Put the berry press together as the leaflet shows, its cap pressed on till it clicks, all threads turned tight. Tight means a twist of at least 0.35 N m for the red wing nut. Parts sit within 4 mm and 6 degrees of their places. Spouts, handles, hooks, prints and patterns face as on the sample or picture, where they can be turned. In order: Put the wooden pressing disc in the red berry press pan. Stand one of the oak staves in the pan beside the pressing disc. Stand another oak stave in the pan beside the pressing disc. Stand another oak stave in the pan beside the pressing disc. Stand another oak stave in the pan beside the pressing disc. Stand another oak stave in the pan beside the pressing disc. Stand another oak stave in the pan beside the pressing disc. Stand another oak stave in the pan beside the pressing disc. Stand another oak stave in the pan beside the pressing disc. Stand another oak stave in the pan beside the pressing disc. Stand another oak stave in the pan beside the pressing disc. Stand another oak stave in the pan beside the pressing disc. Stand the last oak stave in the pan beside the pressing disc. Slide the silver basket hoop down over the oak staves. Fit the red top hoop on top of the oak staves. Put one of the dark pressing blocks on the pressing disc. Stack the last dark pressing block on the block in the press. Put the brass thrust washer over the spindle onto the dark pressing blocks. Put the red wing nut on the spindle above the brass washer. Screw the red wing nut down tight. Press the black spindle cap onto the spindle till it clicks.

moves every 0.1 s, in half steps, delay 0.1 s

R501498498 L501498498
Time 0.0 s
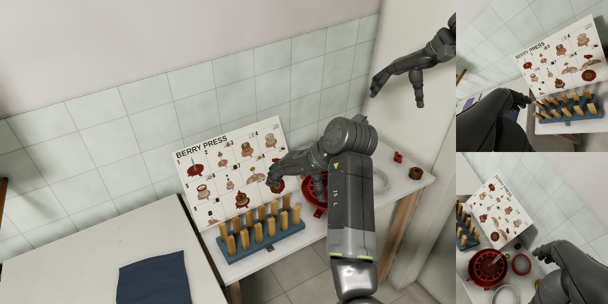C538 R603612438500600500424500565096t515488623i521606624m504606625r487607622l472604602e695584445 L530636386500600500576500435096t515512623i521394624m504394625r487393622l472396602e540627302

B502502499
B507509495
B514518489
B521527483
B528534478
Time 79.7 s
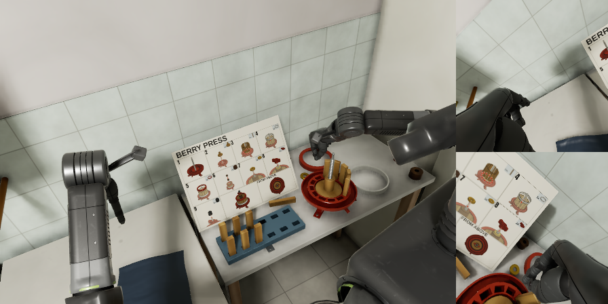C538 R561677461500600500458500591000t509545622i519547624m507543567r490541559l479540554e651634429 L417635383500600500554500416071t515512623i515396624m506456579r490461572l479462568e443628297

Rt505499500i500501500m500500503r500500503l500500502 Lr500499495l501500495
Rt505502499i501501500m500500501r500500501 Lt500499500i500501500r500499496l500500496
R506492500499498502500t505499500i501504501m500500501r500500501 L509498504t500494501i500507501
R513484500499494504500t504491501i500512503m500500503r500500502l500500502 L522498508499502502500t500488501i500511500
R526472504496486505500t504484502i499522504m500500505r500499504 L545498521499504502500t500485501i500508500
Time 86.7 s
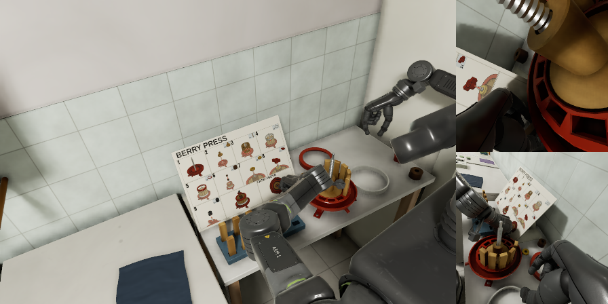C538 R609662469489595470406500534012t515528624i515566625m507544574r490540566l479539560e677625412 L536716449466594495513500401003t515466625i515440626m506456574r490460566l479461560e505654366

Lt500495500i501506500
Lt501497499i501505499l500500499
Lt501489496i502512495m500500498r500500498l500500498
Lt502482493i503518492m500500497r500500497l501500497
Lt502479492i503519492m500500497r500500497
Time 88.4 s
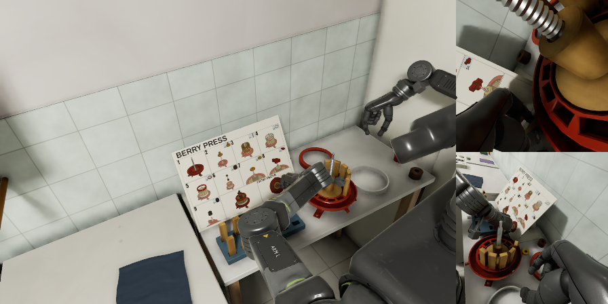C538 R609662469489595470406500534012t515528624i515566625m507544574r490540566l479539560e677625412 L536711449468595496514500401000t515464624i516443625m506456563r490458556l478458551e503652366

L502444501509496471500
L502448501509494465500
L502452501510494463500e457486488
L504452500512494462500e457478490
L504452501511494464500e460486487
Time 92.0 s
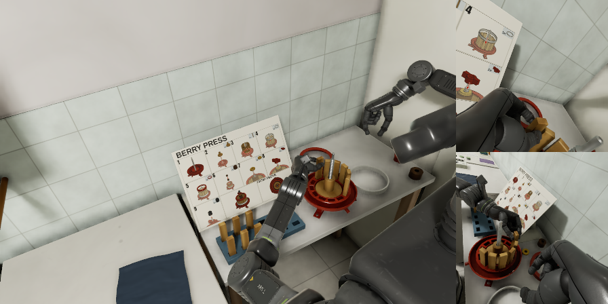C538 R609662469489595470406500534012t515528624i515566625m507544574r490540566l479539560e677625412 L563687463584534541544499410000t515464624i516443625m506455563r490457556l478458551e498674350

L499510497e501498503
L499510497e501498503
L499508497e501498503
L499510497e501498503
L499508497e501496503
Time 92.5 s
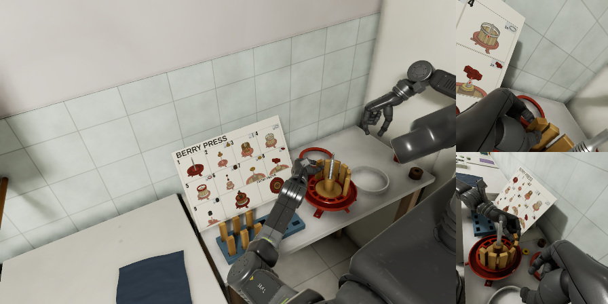C538 R609662469489595470406500534012t515528624i515566625m507544574r490540566l479539560e677625412 L563690463584534541544499410000t515464624i516443625m506455563r490457556l478458551e498673350

Le503498503
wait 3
Lt502488496i502512496
Lt500498499i500502499
Lt500501500i500499500e499494504
Lt500501500i500499500
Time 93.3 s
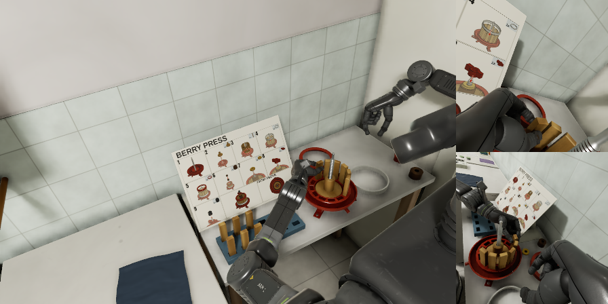C538 R609662469489595470406500534012t515528624i515566625m507544574r490540566l479539560e677625412 L563691462584534541544499410002t515465624i516441626m506455563r490457556l478458551e498673350

L499498497t500502500i500498500
Lt500502500i499498500
Lt500506500i499494500m500501503r500502502l500501502
Lt500505500r500501504l500501503
Lm500501507r500502507l501503504
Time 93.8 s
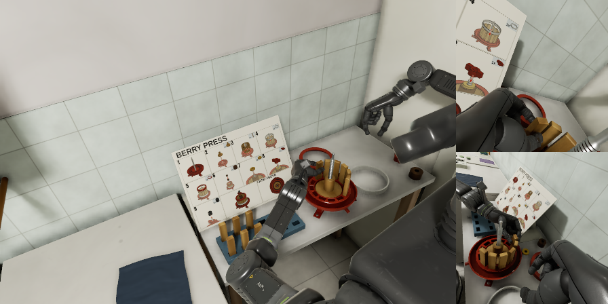C538 R609662469489595470406500534012t515528624i515566625m507544574r490540566l479539560e677625412 L563691462584534541544499410010t515471624i515436626m507455565r490458558l478459553e497673351

Lm500501504l501501505
Lm500500502r500500504
Lm500500502r500500502l500500503
Lr500500502
Ll500500502
R496496494 L495496496m500500502r500500502
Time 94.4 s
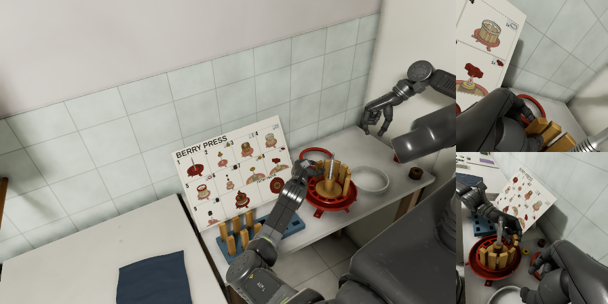C538 R609662469489595470406500534012t515528624i515566625m507544574r490540566l479539560e677625412 L563691462584534541544499410011t515472624i515434626m507456570r490459564l478461558e497673350

R487494489503502499500 L486492493m500500502r500501501
R470492478503506499500 L470484484m500500502
R445488464503512497500 L451470471499500502500m499500502
R425484450504514495500 L437456464499502504500
R410482443506516496500 L428440458499504504500m500500502e410454477
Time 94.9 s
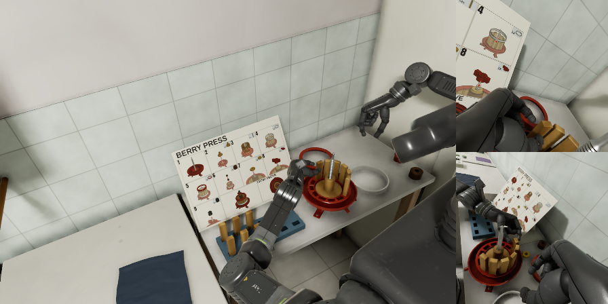C538 R601661464489596473408501539012t515528624i515566625m507544574r490540566l479539560e678624411 L556687459584535541544499410011t515472624i515434626m506457573r490460566l478461559e488671346

R404484438506518496500 L427430456498506506500m500500501e404436477
R402486438506520496500 L426426453497506507500e405426473
R402488438506520496500e470502529 L426426453497506507500e413420470
R404490436506518496500e458504538 L421430453498506506500e417412465
R402490436506518496500e443506545 L417436454498506506500
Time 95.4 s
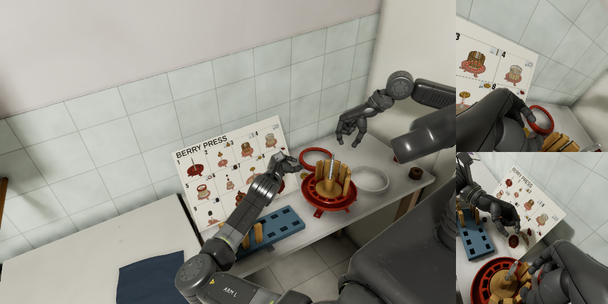C538 R577658450490597479415502553012t515528624i515566625m507544574r490540566l479539560e671625417 L537670448583541537541500409011t515472624i515434626m506457574r490460566l478461559e465653339

R402492436504520495500 L412444454497508507500
R400494437504520495500 L409452453499508508500
R402496438507520494500 L402460455499506508500e448410444
R402500436507518494500 L399472456497506507500e461452438
R402504436506520496500 L398478458497506507500
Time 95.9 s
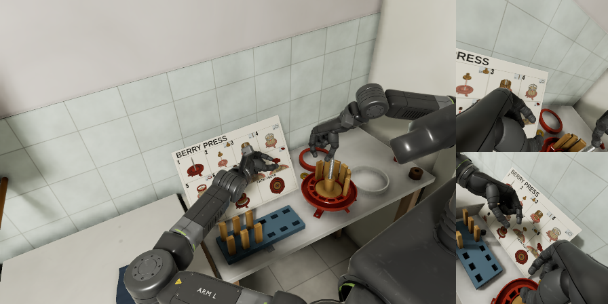C538 R552657435492599486425503566012t515528624i515566625m507544574r490540566l479539560e649628430 L514659437582547533536501407011t515472624i515434626m506457574r490460566l478461559e450632325

R404510438506520496500 L399486456497508507500
R404518438507520494500e364500526 L399492456498508506500
R407526440507520494500 L398496458498506506500
R409538440507520494500 L400496454497506507500
R418552446507520494500 L404498449497506507500
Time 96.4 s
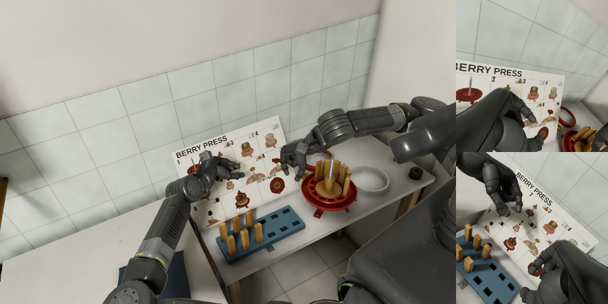C538 R528662420495600492438503578012t515528624i515566625m507544574r490540566l479539560e614629436 L488657426581552527532501405011t515472624i515434626m506457574r490460566l478461559e446636311

R425566450506520496500 L406496443499506508500
R433576456506520496500 L411496437499506508500e491496450
R439584458506520496500e406538467 L418496429497506507500e491490450
R448586463506518496500e416536462 L424498424497506507500e494490449
R457582471506514496500 L427506421497506507500e497496452
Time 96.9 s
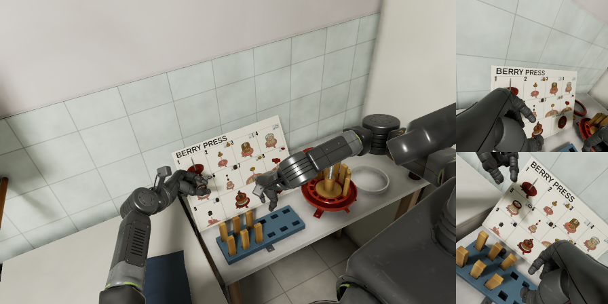C538 R510680409499600498453501588012t515528624i515566625m507544574r490540566l479539560e588638428 L464657410579558522527501404011t515472624i515434626m506457574r490460566l478461559e444636298

R471570481505510498500t500504500i500496500 L428514424497506507500e499494452
R486550491t500505500 L427524428497506507500
R497530497i501496500 L424528435497506507500
Rt500504500i501495500 L423536439497506507500
R503502499t500504500 L423538443497506507500
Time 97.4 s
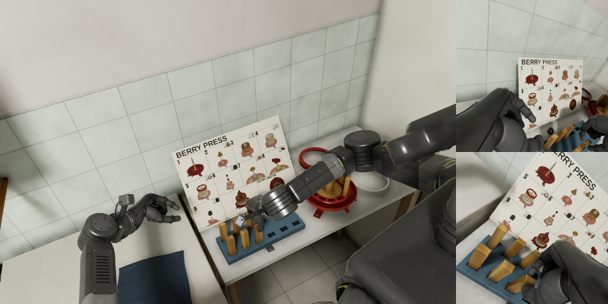C538 R504695405501600500458500591006t515533624i516562626m507544574r490540566l479539560e582644424 L444663392576563517522500402011t515472624i515434626m506457574r490460566l478461559e444636289

Rt500504500i500496500 L428538447497506507500
Rt500504500i500495500 L437534457498506506500
Rt500504499i500495499 L459522472499504504500
R504498501t501509497i502490496m500500498r500500498l500500498 L476512485
Rt502514495i503486494m500500497r500500497l500500497 L492504493
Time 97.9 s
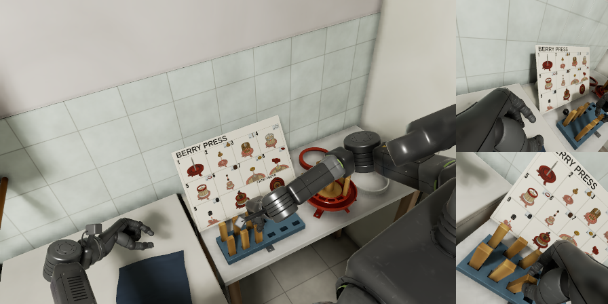C538 R504695405500600500458500591001t515535625i516558626m507544574r490540566l479539560e583644424 L429671381574566513518500402011t515472624i515434626m506457574r490460566l478461559e445638291

Rt501514495m500500497l501500497
Rt501515495i502486495m500500497r500500497l501500497
Rm500500497r500500497
Rm500500497l500500498
Rt502514495m500500497r500500497l500500498
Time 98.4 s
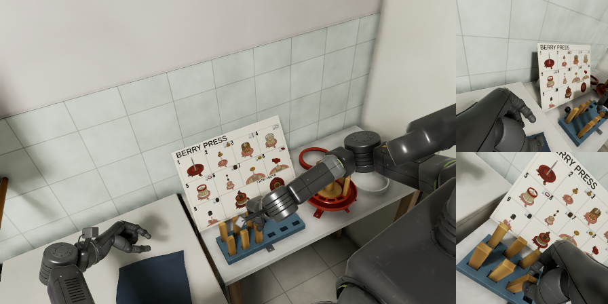C538 R504695405500600500458500591000t515536624i517558625m507544568r491540561l479539555e583644424 L428672381573567513518500402011t515472624i515434626m506457574r490460566l478461559e445638291

hold
R504498501m500500497r499501497l500501498 L506496502
hold
R504498500m500500497l500501498
hold
Rm500501498r500501499l500501499
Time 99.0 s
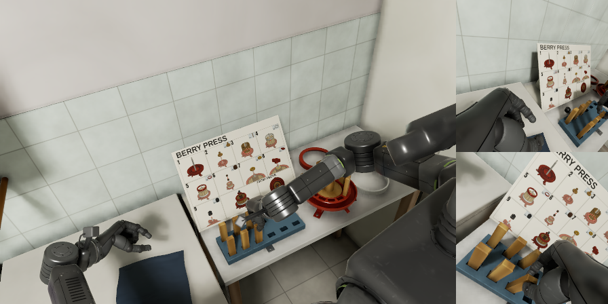C538 R504695405500600500458500591000t515536624i517558625m507544564r490540557l479540552e583644424 L428672381573567513518500402011t515472624i515434626m506457574r490460566l478461559e445638291

hold
R502490501
R503478499r500502499
R503464499
R504456500
R521450508
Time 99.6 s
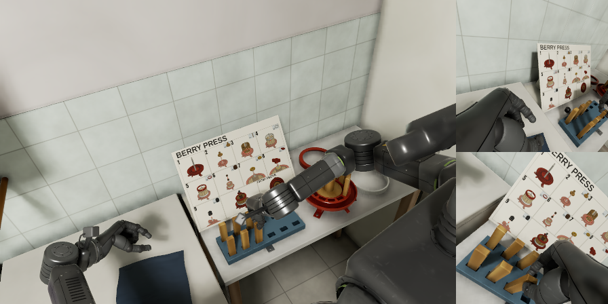C538 R504690405500600500458500591000t515536624i517558625m507545563r490543556l478541551e583642425 L428672381573567513518500402011t515472624i515434626m506457574r490460566l478461559e445638291

R541452517
R566456529e555476529 L504498500
R585462536e578474536
R596470540
R600478542
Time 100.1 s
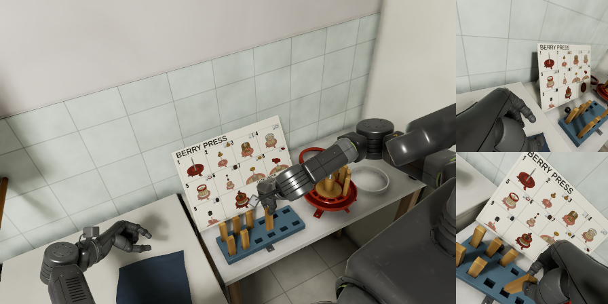C538 R518680411500600500458500591000t515536624i517558625m507545563r490543556l478541551e598636432 L428672381573567513518500402011t515472624i515434626m506457574r490460566l478461559e445638291

R600486540
R599492539e610488514
R598494541e616488505
R599496544e621486496
R600498542t503514496l500501500e625486487
